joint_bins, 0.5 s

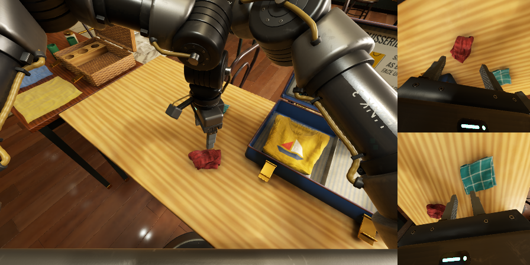R joints 109 -15 -130 42 -72 45 -86, 642 -19 163, 0 0 -100, 81 -59 0, 30. L joints 116 -2 -104 105 -69 21 128, 430 -15 163, 0 0 -100, 94 34 0, 80. Torso joints 647. Base. Head 0 52. Camera 125 0 555, 61 0 -79, 0 -100 0

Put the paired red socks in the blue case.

112 134 136 137 137 105 137 70 110 123 118 127 133 108 124 186 128 128 128 128 128 128
